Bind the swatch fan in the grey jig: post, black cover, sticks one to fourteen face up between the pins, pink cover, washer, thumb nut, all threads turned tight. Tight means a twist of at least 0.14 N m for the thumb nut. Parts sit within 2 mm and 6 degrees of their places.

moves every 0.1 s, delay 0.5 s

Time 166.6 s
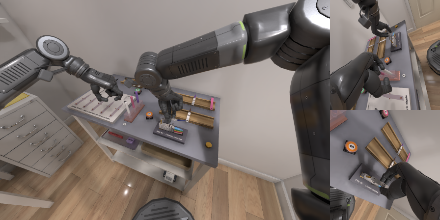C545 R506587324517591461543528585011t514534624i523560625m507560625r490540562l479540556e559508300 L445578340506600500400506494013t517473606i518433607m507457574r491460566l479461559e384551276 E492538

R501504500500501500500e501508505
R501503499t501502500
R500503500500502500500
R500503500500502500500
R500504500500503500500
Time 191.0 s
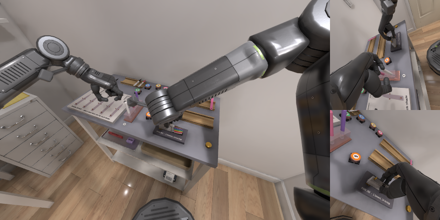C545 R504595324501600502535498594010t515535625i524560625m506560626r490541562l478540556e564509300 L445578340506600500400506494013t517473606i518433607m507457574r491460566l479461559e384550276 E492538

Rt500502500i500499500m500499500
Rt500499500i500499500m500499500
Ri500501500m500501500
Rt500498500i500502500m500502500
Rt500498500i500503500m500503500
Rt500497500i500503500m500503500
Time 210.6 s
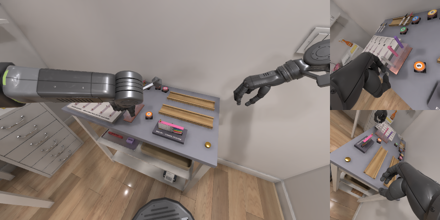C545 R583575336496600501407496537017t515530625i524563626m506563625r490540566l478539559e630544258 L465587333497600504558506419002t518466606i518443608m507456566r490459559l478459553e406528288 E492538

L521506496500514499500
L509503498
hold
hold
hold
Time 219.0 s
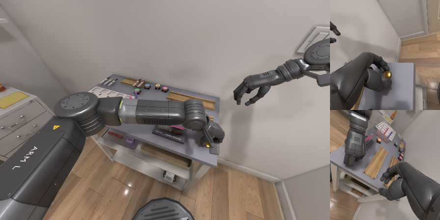C545 R583575336496600501407496537017t515530625i524563626m506563625r490540566l478539559e630544258 L547608307500600500403500477024t515473624i524434625m506433625r490460566l478461559e444557301 E492538

Lt500491498i499505499m500500498r500500497l501500498
L499498499t500494499i500503500
L499494499r500500497l501500497
L499489499t501495499i499504499m500502499r500500497
L499484499r500500497l500500498
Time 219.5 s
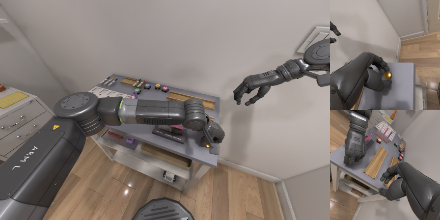C545 R583575336496600501407496537017t515530625i524563626m506563625r490540566l478539559e630544258 L547608307500600500403500477021t515473625i524435626m506438626r490460566l478461559e444557301 E492538

L499482499500499500500t501494499m500503500l500499498
L495485500500495500500r500499498
L491488502500490500500
L483489505500482500500
L477485508500475500500i500504499r499499499l500499499
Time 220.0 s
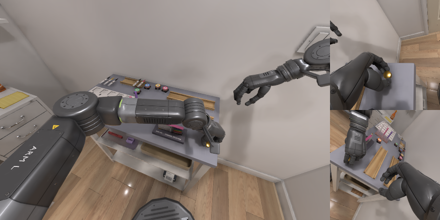C545 R583575336496600501407496537017t515530625i524563626m506563625r490540566l478539559e630544258 L547607307500600500403500477019t515471624i524436626m506437625r490460562l479461556e444556301 E492538

L472483509500470500500
L471482510500468500500t501493499r500499499e487479497
L471482510500467500500t501492498i499505499m500503499r500499498l500500499e490479497
L472482510500468500500m500503498l500500498e493481497
L471483510500468500500i499505498r500499498e495483497
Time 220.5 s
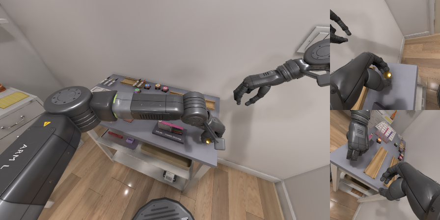C545 R583575336496600501407496537017t515530625i524563626m506563625r490540566l478539559e630544258 L544601308500600500406500466019t515471624i523436626m506438625r490459560l479460554e442551301 E492538

R498498499t500504499i500495499m500497500 L471483510500468500500t501492498e497483497
R490500495501500501500t500506499i500493499m500495500 L471485510500467500500m500503499e500485497
R480504490502500503500t500506500m500495500 L472489509500467501500e501488498
R464508483503500506500i500495500m500495500 L472491510500468501500e502489498
R451513476503500509500t500503500i500496500m500495500 L471495509500468501500e503490498
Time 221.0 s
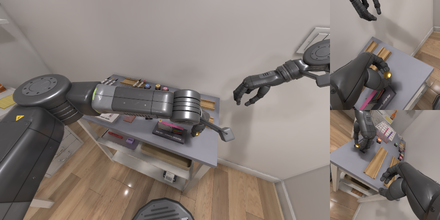C545 R583575336496600501407496537017t515530625i524563626m506563625r490540566l478539559e630544258 L530592314500600500439500421018t515470624i524437626m506438625r490458557l478459552e434541300 E492538

R441514472504500511500t500505500i500496500m500495500 L471495510500468500500
R438514471504500511500t500505500i499496500m500495500 L471495510500468500500
R437516471504500511500t500505500 L471496510500468500500e504494499
R437516471504500512500t500504499m500497499 L471496510500468501500e507482496
R437516471504500512500t501509497i499495499m499495498r500500498l501501498 L472496510500468501500e507471492
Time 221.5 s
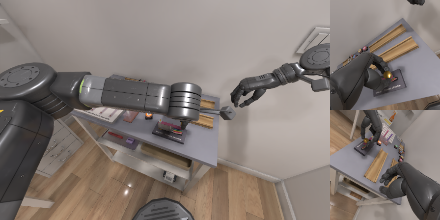C545 R576577333493600503407492537005t515536624i524555625m506557625r490540566l478539559e631545256 L518587318500600500482500402018t515471624i524437625m506438625r490457557l478459552e433537299 E492538

R439516472504500512500t500504498i500497499m500497499r500500497 L474495509500470501500e507475493
R444518474504500510500m500498499l501500497 L479495507500476500500e507481494
R450522477504500509500r500501498l500500498 L484497505500483500500e505483494
R466526484503500507500t500505499i499498499e493504519 L491498502500491500500e503488496
R480529490r499501499e495509514
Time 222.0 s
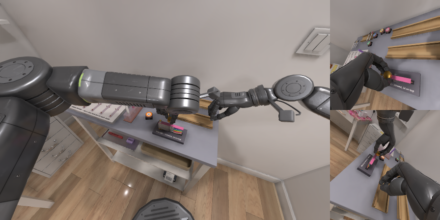C545 R547584322476597509410475536000t515541625i524551626m507551626r490540566l478539559e632549254 L505586324500600500534500406018t515471624i524437625m506438625r490457557l478459552e434533298 E492538

R493527495r499501499l500500499e498512507 L500499499
R497520498
R499512499r500500499
R499508499
R499506499
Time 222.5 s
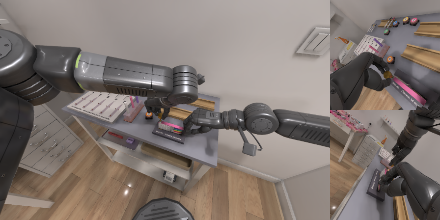C545 R523594311462591515415459533000t515541624i524550625m507550625r490541562l479540556e630547262 L496585327500600500565500424018t515471624i524437625m506438625r490457557l478459552e436523295 E492538

R499506499l501500501
Rr500500501
Rt501507498i499496499m499496498r500500501
Rt501507498r500501498l500501498
Rt501506498
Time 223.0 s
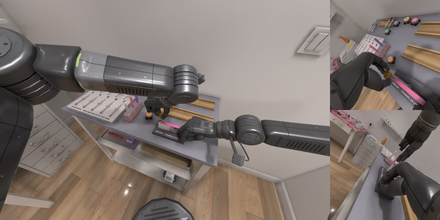C545 R521603310461591515416458533000t515542625i524550625m507551625r490541561l478540555e629551265 L496585327500600500565500424018t515471624i524437625m506438625r490457557l478459552e436523295 E492538

Rt501505498i499496498m500496498
hold
hold
Rt501507498i498496499m500495498r500500499l500500499
Rm499496498r500501498l500501498 L499500499
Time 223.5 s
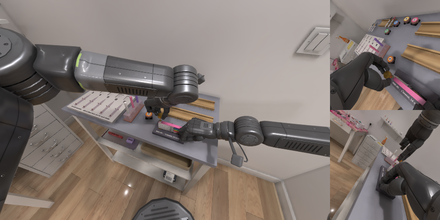C545 R521604311461591515416458533000t515544624i524551626m506551626r490542560l479540555e628551265 L496585328500600500565500424018t515471624i524437625m506438625r490457557l478459552e436523295 E492538

Rt501505497r500501498 L499504499
Rt501503498i499496498m499497498r500500499l501500500 L498508498
Rt501504498r500499501 L498510498
Rt501506497i499496498m500497498r499500500 L499509498
Rt501506498r500501499l500500499 L499507499
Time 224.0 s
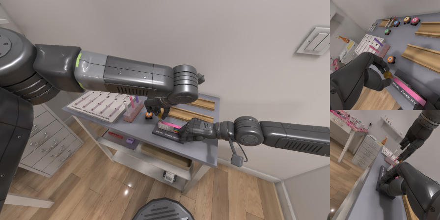C545 R521604311461591515416458533000t515544624i524551626m507551626r490542559l478541553e628551265 L496585328500600500565500424018t515471624i524437625m506438625r490457557l478459552e436523295 E492538

Rr500501498 L499505499
Rm500497499l500501499 L499503499
L499502499501505500500
L499501499501525500500
Ri499497499 L499499500500547500500e461499493
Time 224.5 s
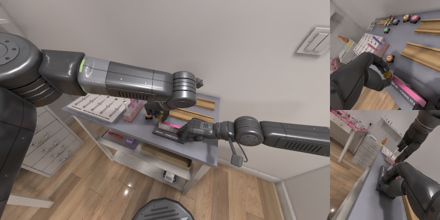C545 R521604310461591515416458533000t515544623i524551625m506551625r490542558l479541553e629551265 L496589327500600500565500424018t515471624i524437625m506438625r490457557l478459552e436525296 E492538

Rt500501500i500499500m500499500 L498499499500561500500
Rt500503498i500498499m500498499r500500501l501499501 L499499499500564499500e444507486
Rt501505497i499496498m499496498 L499499498500563499500
Rr499500500 L500499499500560499500e453515485
Rt501505498i499497499r500500499l500500499 L499499499500555499500t499491498r500500499l500499499e464514487
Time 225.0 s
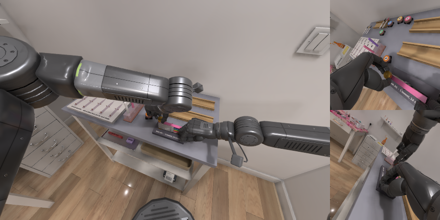C545 R521604310460591515416458533000t515544623i524551625m506551625r490543556l478542551e628551265 L496590327500600500550500413018t515471624i524437625m506438625r490457557l478459552e433526296 E492538

Rt500501500i500499500m501499500l500501500e500504499 L500499500501550499500
Rr500499501l500500501 L499499499500547499500
Rr500499502l500499502 L499499499500545499500
R499500499t501505498i499496498m500497498 L499499499500545499500e497523504
Rr500501499l501500500 L499499500501545500500
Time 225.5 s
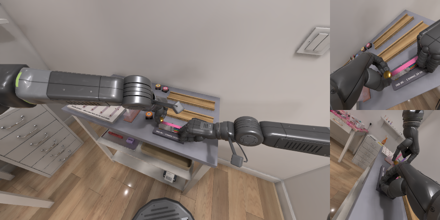C545 R521604310461591515416458533000t515544622i524550625m505550625r490543557l479541552e629551265 L496590327500600500454500411018t516471624i524437625m506438625r490457557l478459552e409530290 E492538

Ri499497499l500501498 L500499499501548500500
Rt500502500i499498500m500498500r500501498l500501498 L500499499500552500500
Rt500504499m499498499r499500500l501500500 L499499499500558500500e536524520
Ri498496499m499497499r499500500l501500500 L499499499500561500500
Rr500500499 L499499498500564499500e556507521
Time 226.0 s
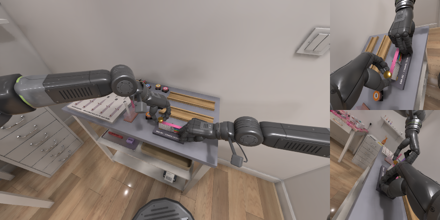C545 R521605311461591515416458533000t515544622i525550625m506550625r490542558l478541553e629552265 L496590327500600500404500474018t515470624i524437625m506438625r490457556l478458551e402540289 E492538

Rl500500499 L500499498500562500500
Rt501504498r500501499 L500499499500544500500
L499499499
Rt500501499i500498499m501498499l500501500
Rt500499500i500499499m501499499r500499501l500500501 L498499498501501500500
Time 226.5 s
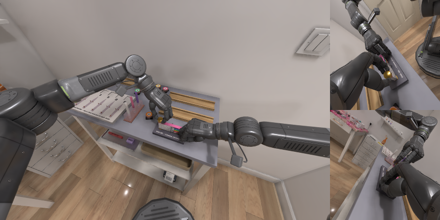C545 R521605311461591515416458533000t515544623i524551626m505551625r489542557l479541552e629552265 L496590327500600500414500552018t515470624i524437625m506438625r490457556l478458551e414550296 E492538

Rt500501500i500498499r500499503l501499502 L499499499
Rt501505499i499497499m500497499r500499502
Rr500500499l501500500
Rr500501498l500501499
Lt500495499i500503500m500501500
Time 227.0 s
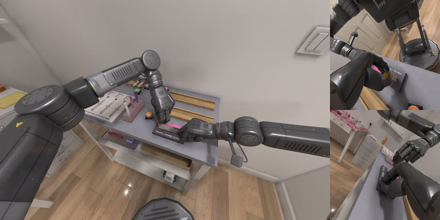C545 R521604310461591515416458533000t515543622i524551625m506551625r490543556l478542551e629552265 L496590327500600499449501586018t515470624i524437625m506438625r490457556l478458551e430551300 E492538

Rt501504498m499497498r500501499l500501499 Lt500499500i500501500m500501500
Lt500501500i500499500m500499500
Rt500501499i499498499m500499499r500500499 Lt500502500i500498500m500498500
Rt500499500i499499500r500499501l501499501 Lt500502500i500498500m500497500
Rr500499502l501499502 Lt500503500i500497500m500497500
Rt501503499i499497499m500497499r500499503 Lt500502500i500499500
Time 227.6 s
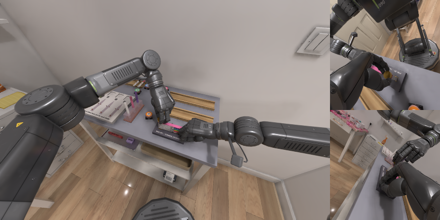C545 R521604310461591515416458533000t515544622i525551626m506551626r490543557l478541552e629552265 L496590327500600500450500586018t515470625i524436625m506438625r490457556l478458551e430551300 E492538

Rt501504499i499496498r499500500 Li500499500r500501502l501501502
Rr500501498l500500499 Lm500499500r500501504l500501503
Rt500501499i500498499m500499499l500501498 Lm500499500r500503505l500501503
Rt500499500i500499500m500499500r500499500l501500500 L499499499500489500500r500501506l501502505
Rr500499502l500499502 L499499499500468500500l501501503e469498493
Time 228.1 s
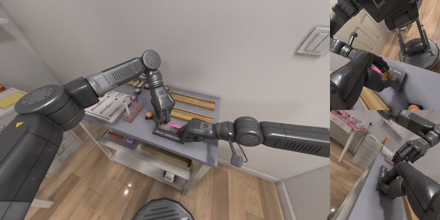C545 R521605310461591515416458533000t515544622i524551626m505551625r490542558l479541552e629552265 L496590327500600500450500586026t515474625i524433626m506434625r490457556l478458551e430551300 E492538

L498499499500448500500r500499503l500500503
Rt500503499i499497498m500497498 L498499499500438500500r500500502l500500502
Rt500505499i498496498r500500499l501501499 L499499499500438500500e449487479
Rr500501498 L500498499500441499500r500501501
Rt500499500i499499500m500499500l500501499 L500497499501445499500l500500501e470463480
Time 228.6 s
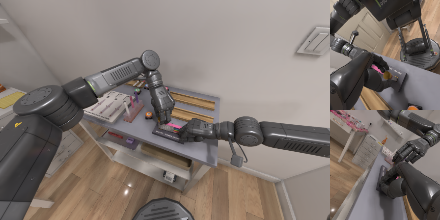C545 R521605310461591515416458533000t515544622i525551626m505551626r490542557l479541552e629552265 L496590327500600500443500582027t515475625i524433626m506433625r490460563l479460556e429551300 E492538

Rt500499500m500499500r500500501l500500501 L500498499501450499500r500500501
Rr500499502l500499502 L500498499501454499500e492455485
Rt500503499i499496498m500497498 L500499498500457499500l501501501
Rt501504499r500500499l500500499 L499499498500458499500
Rr500501498 L499499498500457500500e513481500
